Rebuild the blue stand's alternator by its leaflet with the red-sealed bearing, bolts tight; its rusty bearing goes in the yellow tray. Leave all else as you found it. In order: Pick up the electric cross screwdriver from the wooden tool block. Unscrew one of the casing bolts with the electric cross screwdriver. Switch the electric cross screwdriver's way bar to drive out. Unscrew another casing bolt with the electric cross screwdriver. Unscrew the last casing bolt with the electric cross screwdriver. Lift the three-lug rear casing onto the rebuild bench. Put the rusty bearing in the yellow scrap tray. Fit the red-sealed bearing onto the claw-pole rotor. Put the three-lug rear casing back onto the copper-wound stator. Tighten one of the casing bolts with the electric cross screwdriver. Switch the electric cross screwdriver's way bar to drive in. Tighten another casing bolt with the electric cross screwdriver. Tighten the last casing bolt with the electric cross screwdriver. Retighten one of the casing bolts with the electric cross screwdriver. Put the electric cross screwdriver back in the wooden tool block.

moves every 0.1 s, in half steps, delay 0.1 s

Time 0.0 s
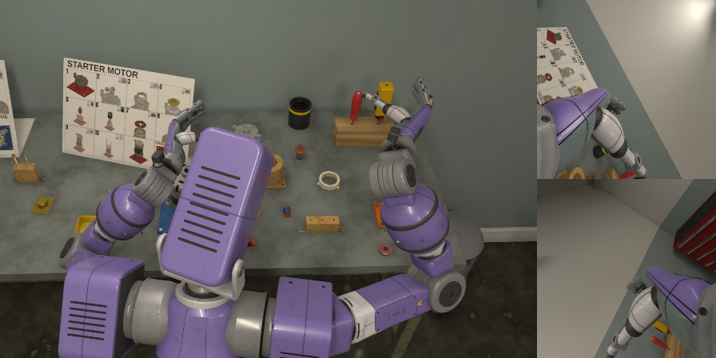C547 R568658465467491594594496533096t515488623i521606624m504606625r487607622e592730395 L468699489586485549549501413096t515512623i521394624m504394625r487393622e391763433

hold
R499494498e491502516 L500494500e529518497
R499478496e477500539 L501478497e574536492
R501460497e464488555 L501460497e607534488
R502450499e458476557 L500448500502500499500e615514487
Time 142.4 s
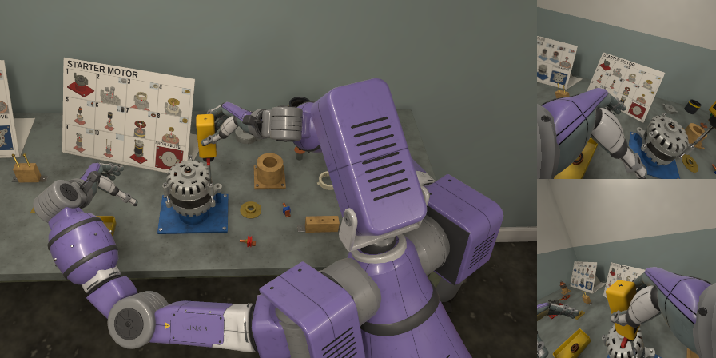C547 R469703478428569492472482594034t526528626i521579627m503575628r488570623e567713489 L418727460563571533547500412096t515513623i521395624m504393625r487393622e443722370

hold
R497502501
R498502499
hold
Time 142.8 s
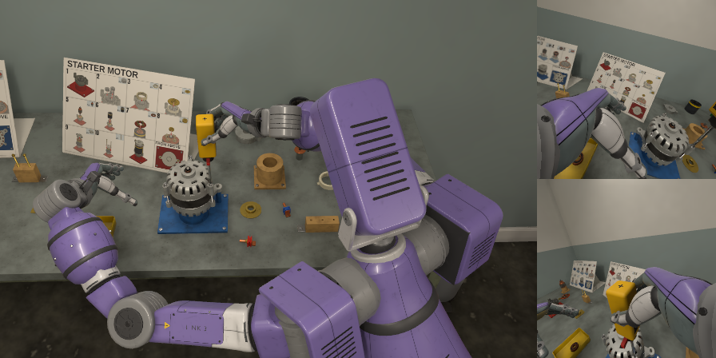C547 R468702478429570491472484595034t526528627i521579627m503575628r487570623e567713489 L418727460563570533547500412096t515513623i521395624m504393625r487393622e443722370

hold
hold
hold
hold
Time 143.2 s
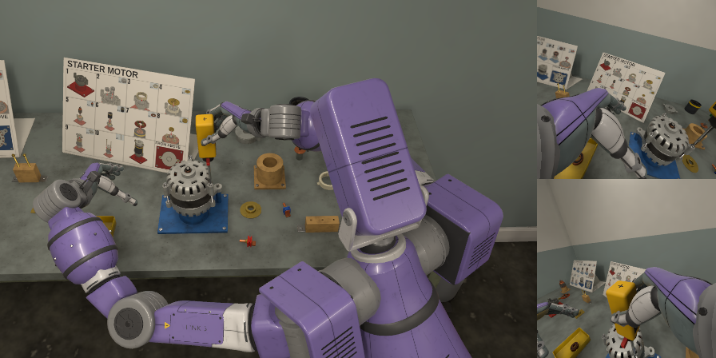C547 R468702478429570491472484595034t526528627i521579627m503575628r487570623e567713489 L418727460563570533547500412096t515513623i521395624m504393625r487393622e443722370

hold
hold
hold
hold
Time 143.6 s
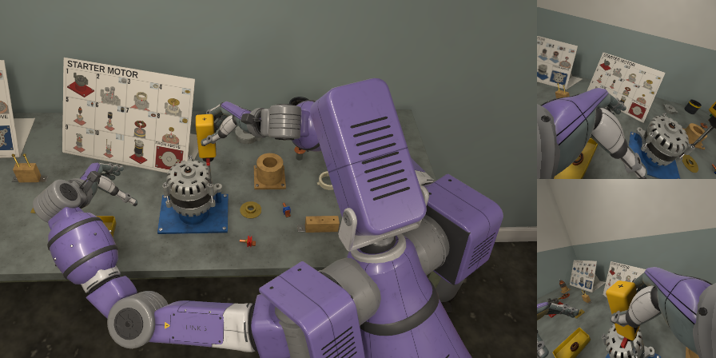C547 R468702478429570491472484595034t526528627i521579627m503575628r487570623e567713489 L418727460563570533547500412096t515513623i521395624m504393625r487393622e443722370

R500488500
R498476499
R494466500
R487468499
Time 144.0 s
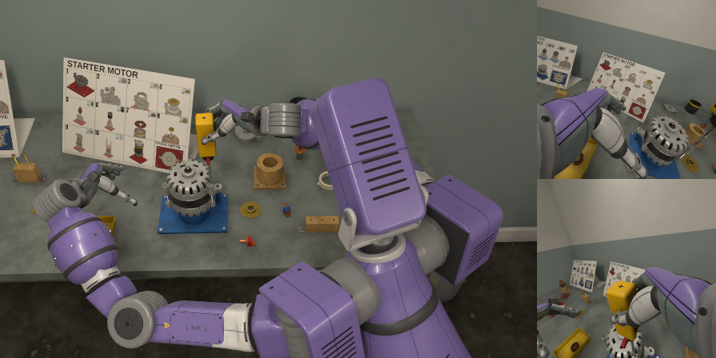C547 R468701478430570491472484595034t525528627i520579627m503575628r487570623e566712489 L418727460563570533547500412096t515513623i521395624m504393625r487393622e443722370

R468476500
R442484498e458476481
R422492496e449476472
R415496495
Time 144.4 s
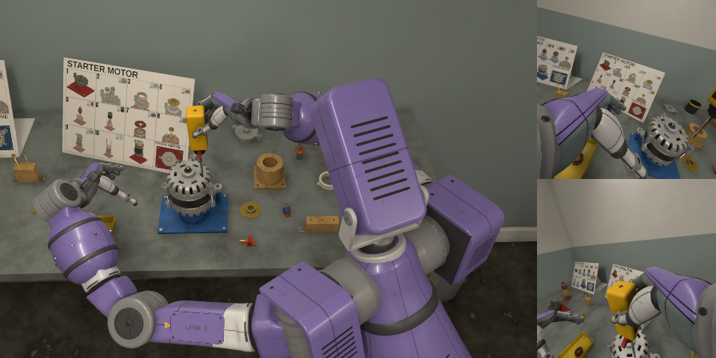C547 R461696478430571491472484595034t525528627i520579627m503575628r487570623e560707486 L418727460563571533547500412096t515513623i521395624m504393625r487393622e443723370

R414496495 L500498500
R415500495
R437506496
R462512497
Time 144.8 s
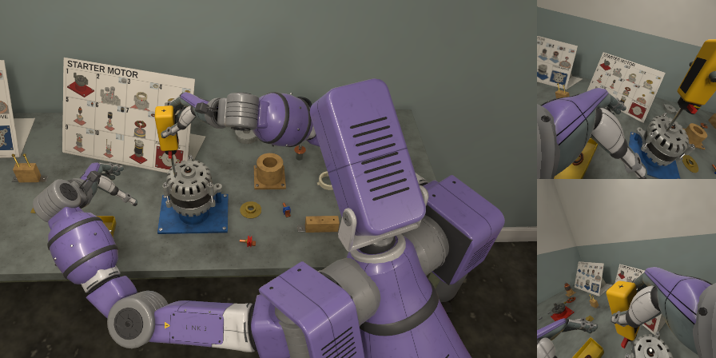C547 R442696477430571490471485595034t525528627i520579627m503575628r487570623e546703476 L418727460563571533547500412096t515513623i521395624m504393625r487393622e443722370

R485510500
R496504500
hold
hold
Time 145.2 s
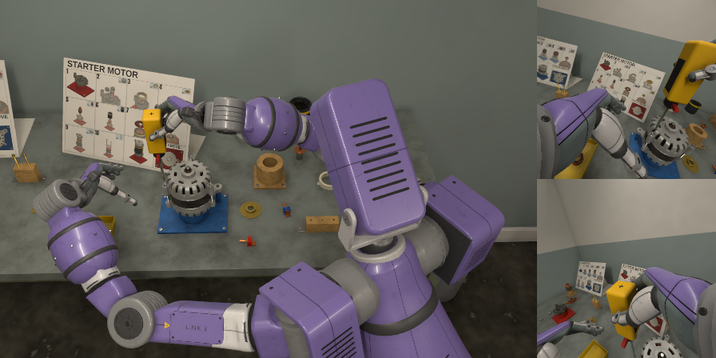C547 R438698477430571491472484595034t525528627i520579627m503575628r487570623e544704475 L418727460563571533547500412096t515513623i521395624m504393625r487393622e443722370

hold
R500506500502500501500
R501514498
R501514498
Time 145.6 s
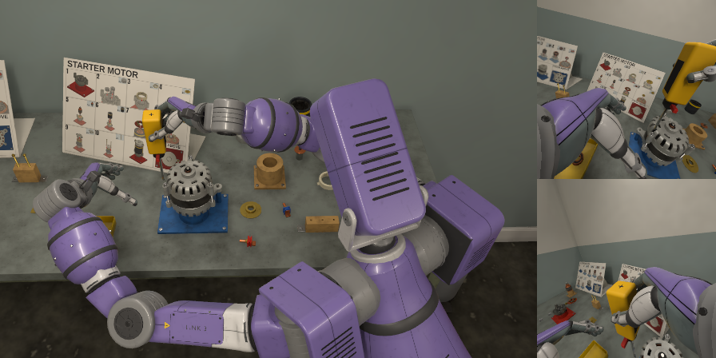C547 R438699477429570491472483594034t525528627i520579627m503575628r487570623e544704475 L418727460563570533547500412096t515513623i521395624m504393625r487393622e443722370

R501508498
R500506500
R500506500
R502506501
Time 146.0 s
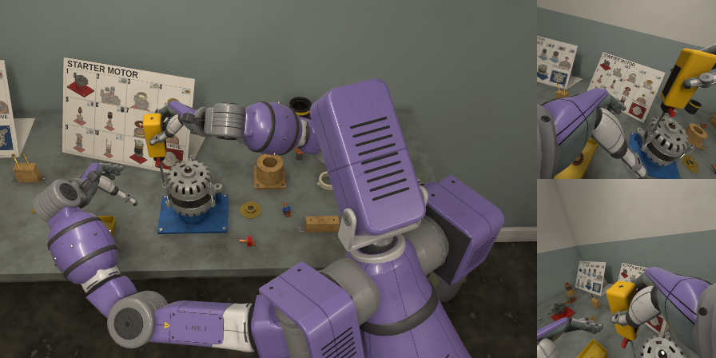C547 R438701477429570491472483594034t525528627i520579627m503575628r487570623e545706475 L418727460563570533547500412096t515513623i521395624m504393625r487393622e443723370

R503506499
R500508500
R498510499
hold
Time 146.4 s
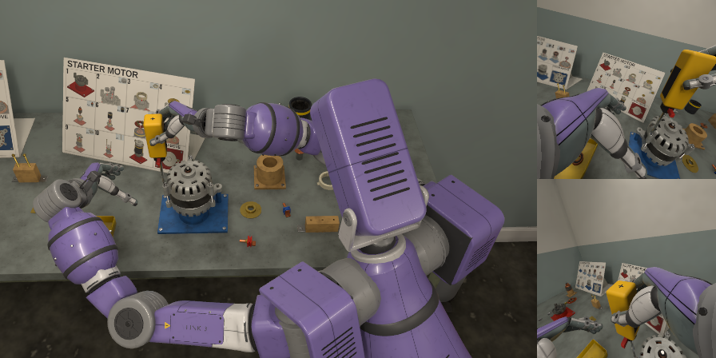C547 R439701477429570492472483594034t525528627i520579627m503575628r487570623e545707476 L418727460563570533547500412096t515513623i521395624m504393625r487393622e443722370

hold
hold
hold
hold
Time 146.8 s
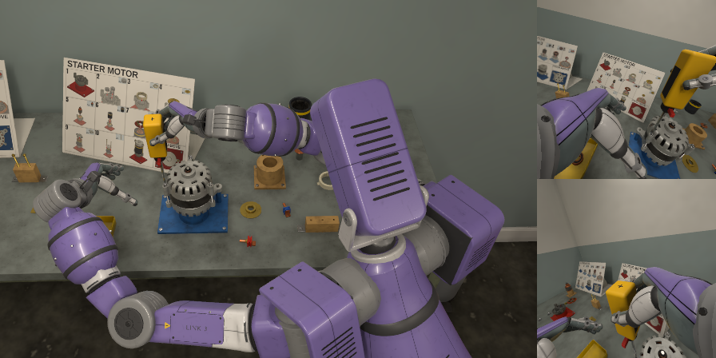C547 R439702477429570492472482594034t525528627i521579627m503575628r487571623e545707476 L418727460563570533547500412096t515513623i521395624m504393625r487393622e443723370

hold
hold
hold
R499506502
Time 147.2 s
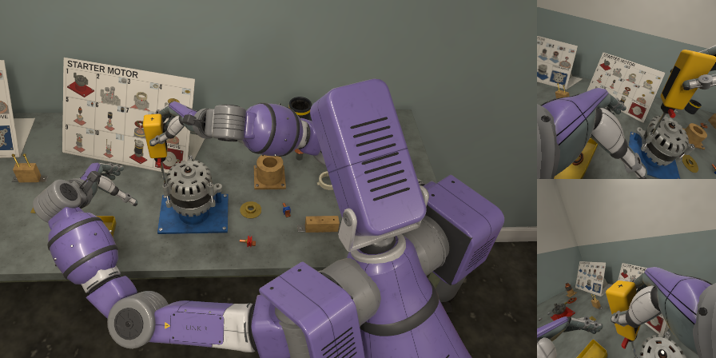C547 R439702477429570492472483594034t525528626i521579627m503575628r487570623e545707476 L418727460563570533547500412096t515513623i521395624m504393625r487393622e443723370

R499500502
R499494502
R498488499e500482500
R501480498e502480501
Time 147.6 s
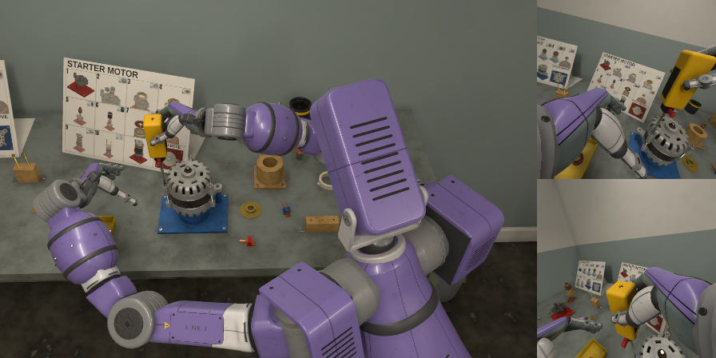C547 R438701477430570491472483594034t525528627i520579627m503575628r487571623e545707476 L418727461563570533547500412096t515513623i521395624m504393625r487393622e443723370

R503484499e500488500
hold
hold
hold
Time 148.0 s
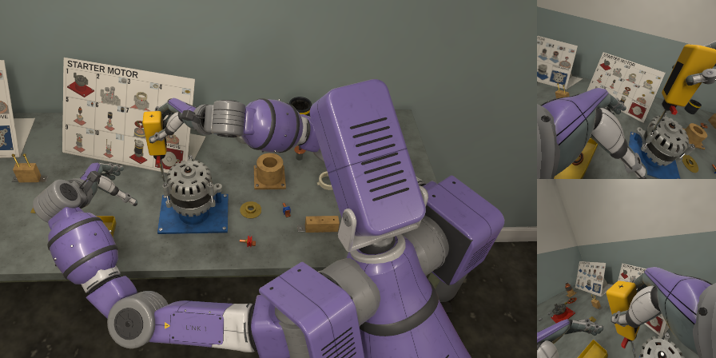C547 R438699477430570491472483594034t525528627i520579627m503575628r487571623e545704476 L418727460563570533547500412096t515513623i521395624m504393625r487393622e443723370

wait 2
R501502498
R500504500
R500506500
R500506500
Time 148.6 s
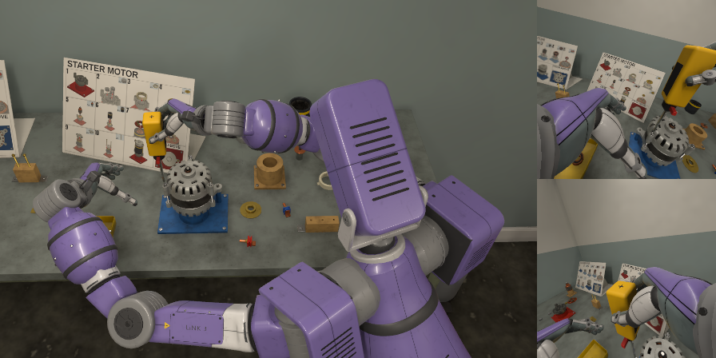C547 R438700477429570491472483594034t525528627i520579627m503575628r487571623e545705476 L418727460563570533547500412096t515513623i521395624m504393625r487393622e443723370

R501506498
R502506501
R502506501
R500506500
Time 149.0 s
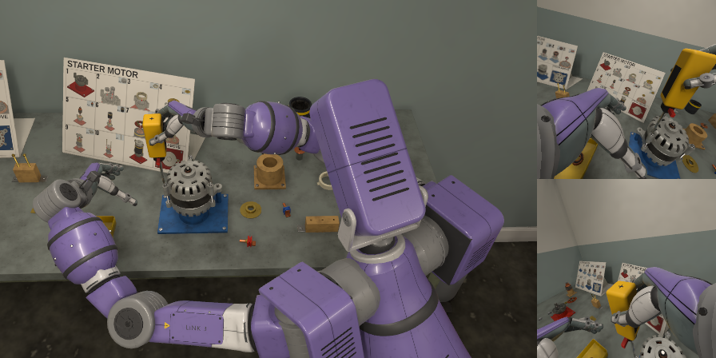C547 R438701477429570491472483594034t525528627i520579627m503575628r487570623e545706476 L418727460563570533547500412096t515513623i521395624m504393625r487393622e443723370

R500504500
hold
hold
R500512500
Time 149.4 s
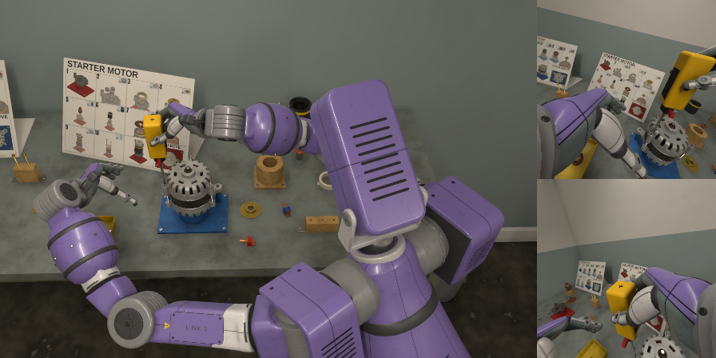C547 R438702477429570491472483594034t525528627i520579627m503575628r487571623e545706476 L418727460563570533547500412096t515513623i521395624m504393625r487393622e443723370

R500520500
R500520500
R498520499
hold
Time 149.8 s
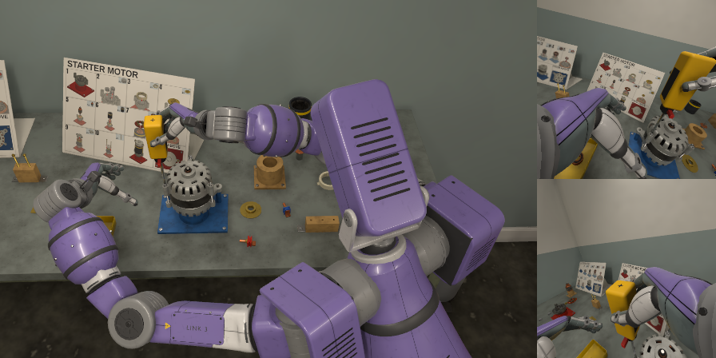C547 R439702477428569492472482594034t526528626i521579627m503575628r488570623e545707476 L418727460563571533547500412096t515513623i521395624m504393625r487393622e443723370

hold
R497520503
hold
R497520503
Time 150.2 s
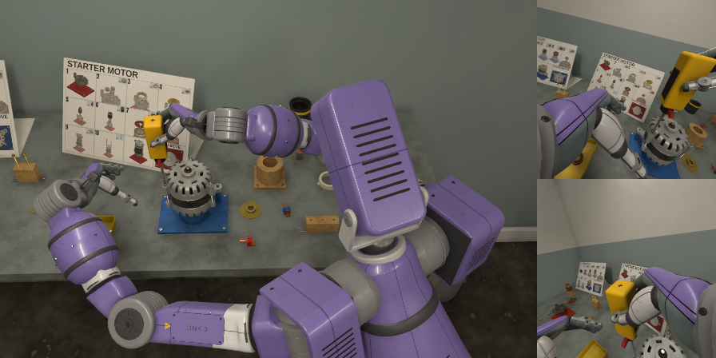C547 R439702477428569492472482594034t526528626i521579627m503575628r488570623e546707476 L418727460563571533547500412096t515513623i521395624m504393625r487393622e443723370

hold
R497520501
hold
hold
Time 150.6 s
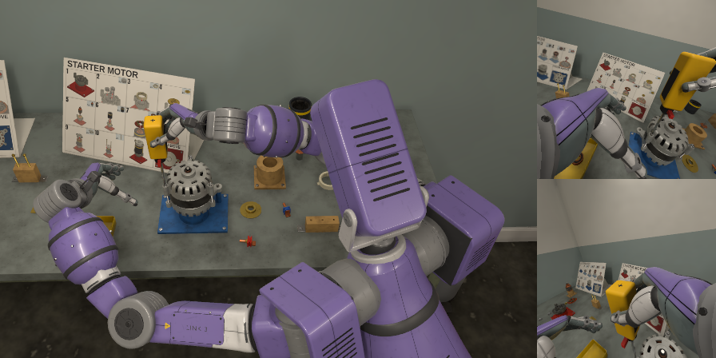C547 R439703477428569492472482594034t526528626i521579627m503575628r488570623e546708476 L418727460563571533547500412096t515513623i521395624m504393625r487393622e443723370

hold
hold
hold
R497520501
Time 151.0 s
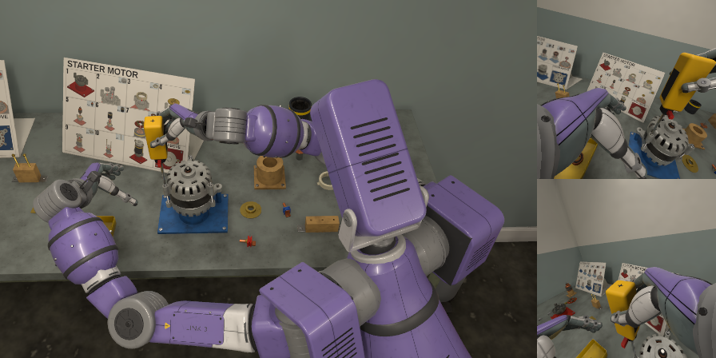C547 R439703477429569492472482594034t526528626i521579627m503575628r488570623e546708476 L418727460563571533547500412096t515513623i521395624m504393625r487393622e443723370

hold
hold
hold
hold
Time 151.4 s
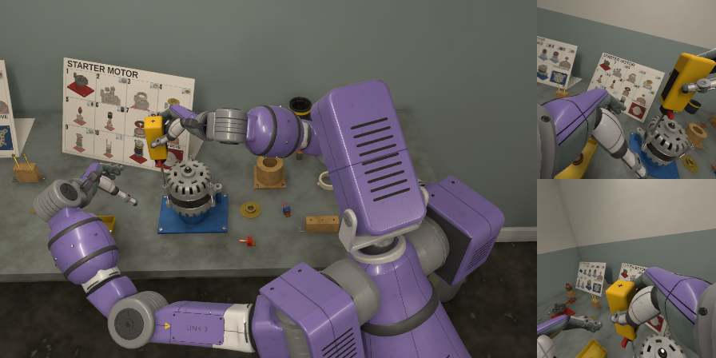C547 R439703476428569492472482594034t526528626i521579627m503575628r488570623e546708476 L418727460563571533547500412096t515513623i521395624m504393625r487393622e443723370

hold
hold
hold
R497520503
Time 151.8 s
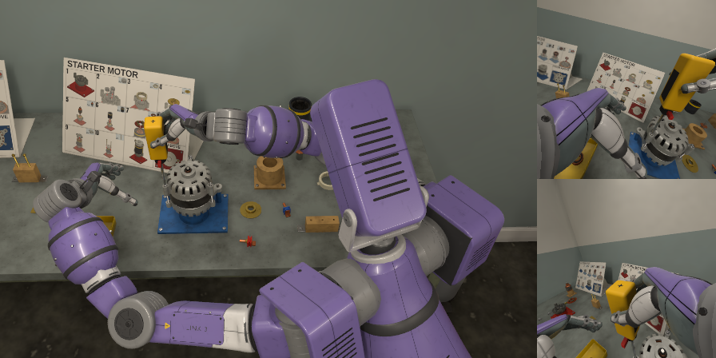C547 R439703476429569492472482594034t526528626i521579627m503575628r488570623e546708476 L418727460563571533547500412096t515513623i521395624m504393625r487393622e443723370

hold
hold
hold
hold
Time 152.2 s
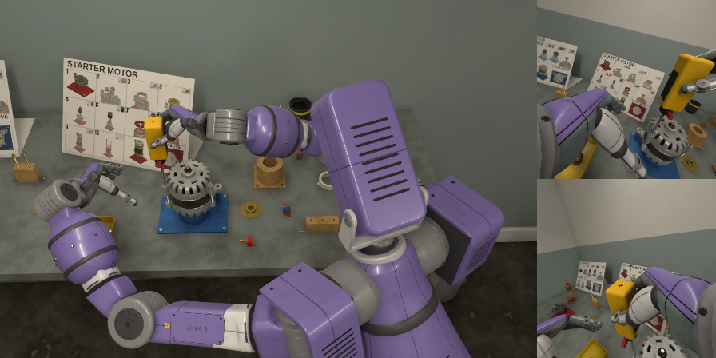C547 R439703477428569492472482594034t526528626i521579627m503575628r488570623e546708477 L418727460563571533547500412096t515513623i521395624m504393625r487393622e443723370

hold
hold
hold
hold
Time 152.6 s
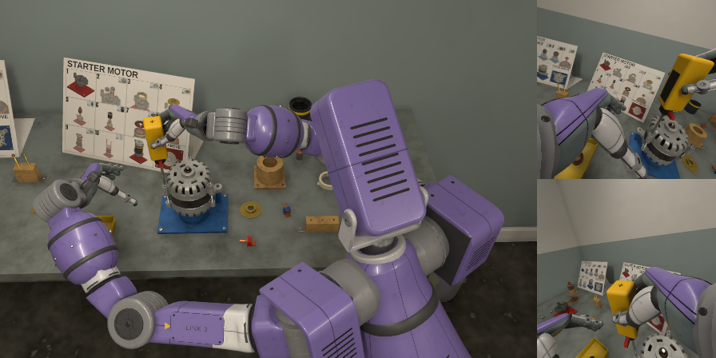C547 R439703476429569490470482594034t524529626i522580627m504577628r488574624e546708477 L418727460563570533547500412096t515513623i521395624m504393625r487393622e443723370

R498518504
R498510504
R498502504
hold
hold
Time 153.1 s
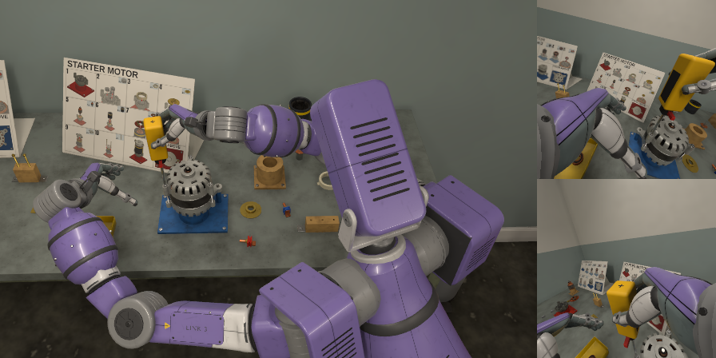C547 R439703476429570490470483594035t523529626i521580627m503577628r487574624e546708477 L418727460563570533547500412096t515513623i521395624m504393625r487393622e443723370

hold
R500502506501490498500
R501500509501476498500
R501490509500472500500
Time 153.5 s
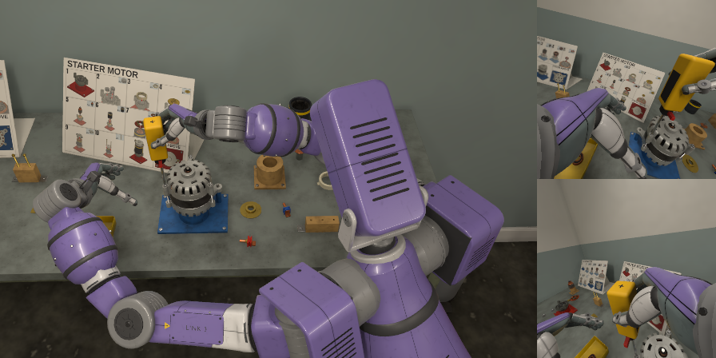C547 R438703476430570487467484593034t523529626i521580627m503577628r487574624e546708477 L418727460563570533547500412096t515513623i521395624m504393625r487393622e443723370

R502480505502476501500
R501468503502484501500
R504464506502492501500e506478502
R513470521499500502500e514482508
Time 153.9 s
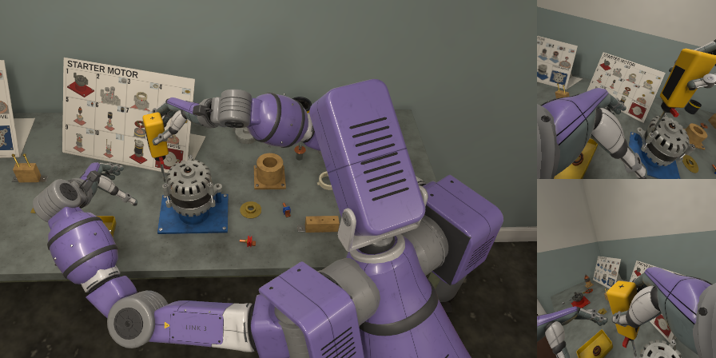C547 R439700477433571476452483586034t524529626i520580627m503576628r487572624e549707479 L418727461563570533547500412096t515513623i521395624m504393625r487393622e443723370

R524480542499508502500e522488515
R535490562500516500500e528496520
R542494576500522500500e532500522
R545496579500524500500e535502521
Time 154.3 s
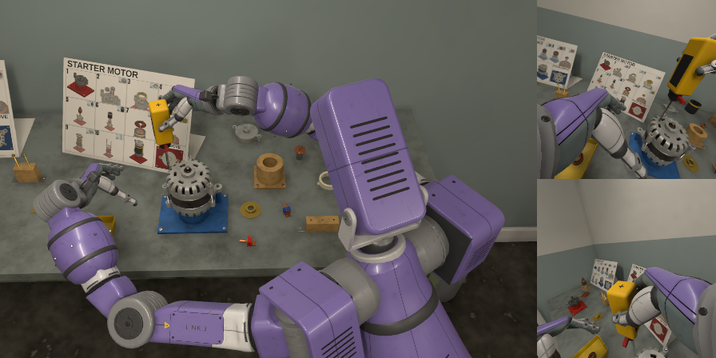C547 R443696485432570479455483588034t524529626i520580627m503576628r487572624e552705481 L418727460563570533547500412096t515513623i521395624m504393625r487393622e443723370

R544500577500524500500e531500519
R533508557500518500500
R520514536500510500500
R508512516500504500500
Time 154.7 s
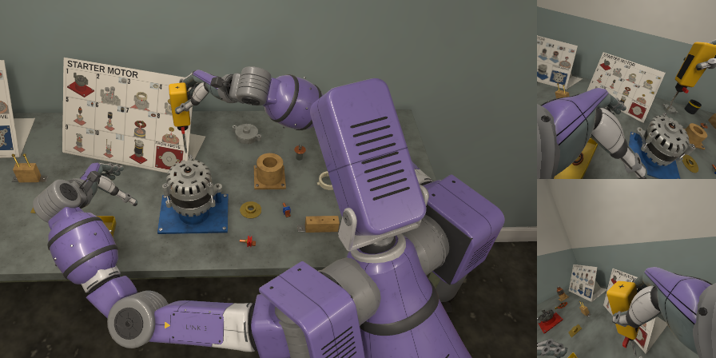C547 R451696500429570490470483594034t524529626i520580627m503576628r487572624e559705485 L418727461563570533547500412096t515513623i521395624m504393625r487393622e443723370

R504506506
R502500501
hold
hold
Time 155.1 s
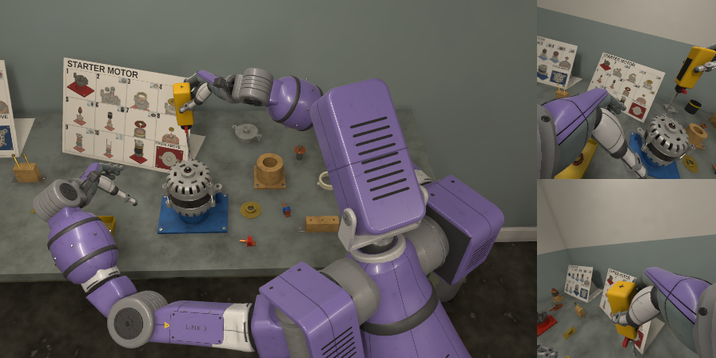C547 R453698503429570491471483594034t524529626i520580627m503576628r487572624e560707486 L418727460563570533547500412096t515513623i521395624m504393625r487393622e443722370

hold
R500506500
R500512500498500499500
R500514500
R500508500
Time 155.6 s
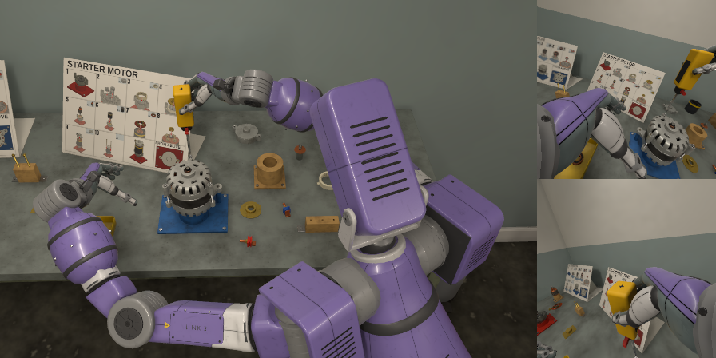C547 R452700503430570490471484595034t524529626i520580627m503576628r487572624e560707486 L418727460563570533547500412096t515513623i521395624m504393625r487393622e443722370

R501506498
R503504499
R503504499
R500506500
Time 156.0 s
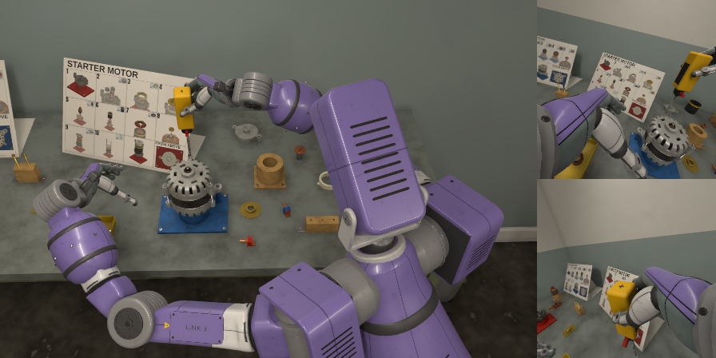C547 R453701503430570490471484595034t524529626i520580627m503576628r487572624e560709486 L418727460563570533547500412096t515513623i521395624m504393625r487393622e443722370

R500506500
R500506500
hold
hold
R500514500
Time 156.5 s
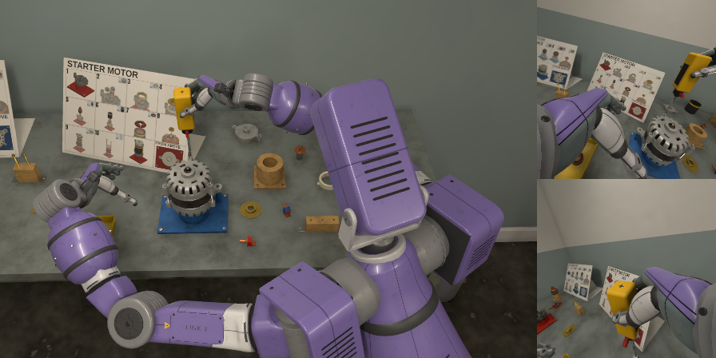C547 R453702503429570491471484594034t524529626i521580627m503576628r487572623e560709486 L418727460563570533547500412096t515513623i521395624m504393625r487393622e443722370

R500520500
R499522502
hold
hold
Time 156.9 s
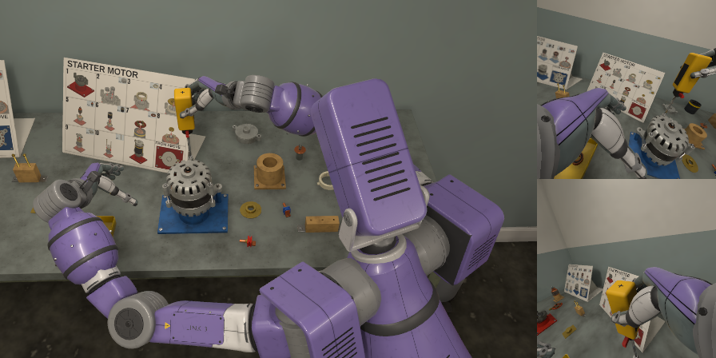C547 R453702502428569491471483594034t525529626i521580627m503576628r487572623e561710486 L418727460563571533547500412096t515513623i521395624m504393625r487393622e443722370

hold
R497520501
hold
hold
